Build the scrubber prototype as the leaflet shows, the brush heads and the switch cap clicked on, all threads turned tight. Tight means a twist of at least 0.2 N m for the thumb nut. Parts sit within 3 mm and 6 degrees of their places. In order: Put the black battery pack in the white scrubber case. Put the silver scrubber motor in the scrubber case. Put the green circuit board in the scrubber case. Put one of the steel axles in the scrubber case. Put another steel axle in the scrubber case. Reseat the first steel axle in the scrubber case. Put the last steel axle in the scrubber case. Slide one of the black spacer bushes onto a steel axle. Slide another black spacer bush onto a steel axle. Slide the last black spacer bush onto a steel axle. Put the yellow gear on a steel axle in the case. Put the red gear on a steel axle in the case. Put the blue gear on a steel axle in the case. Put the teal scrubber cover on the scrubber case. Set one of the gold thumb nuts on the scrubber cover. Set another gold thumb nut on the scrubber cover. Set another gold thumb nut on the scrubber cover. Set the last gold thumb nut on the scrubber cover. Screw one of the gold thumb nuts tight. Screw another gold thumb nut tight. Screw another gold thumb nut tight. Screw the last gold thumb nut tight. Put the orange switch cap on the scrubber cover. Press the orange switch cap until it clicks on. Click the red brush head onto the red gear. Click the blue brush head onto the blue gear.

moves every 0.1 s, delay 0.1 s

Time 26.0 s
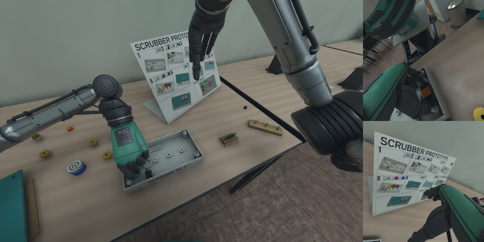C546 R511532337500600501501499600096t515488623i521606624m504606625r487607622l472604602e571539286 L466584287500600500460500591028t515484624i515425625m506455562r490457556l478458551e394550264 E500526

Lt500501500
Lt500502500i500499500
Lt500502500i500498500
Lt500505500i500494500m500501502r500501501l500501501
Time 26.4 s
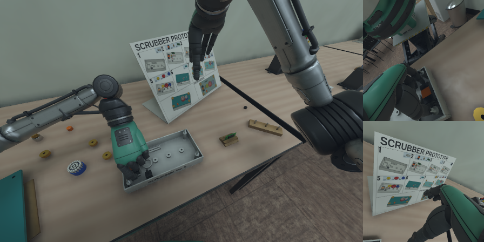C546 R511532337500600501501499600096t515488623i521606624m504606625r487607622l472604602e571539286 L466584287500600500460500591032t515486624i515424625m506455562r490457556l478458551e394550264 E500526

Lt500503500i500493500m500501506r500500503l500500503
Li500494500m500500507r500501504l500501504
Li500495500m500500506r500502507
Lm500500506l501502504
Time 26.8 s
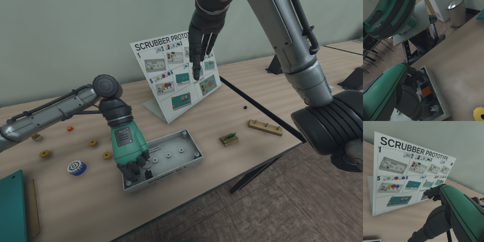C546 R511532337500600501501499600096t515488623i521606624m504606625r487607622l472604602e571539286 L466584287500600500460500591038t515489624i515417625m506456569r490458560l478459554e394550264 E500526

Lr500500503
L500496499i501500500r500500502l501501503
L500483500i500502500m500500501e500491503
L497469501500499500500l500500502
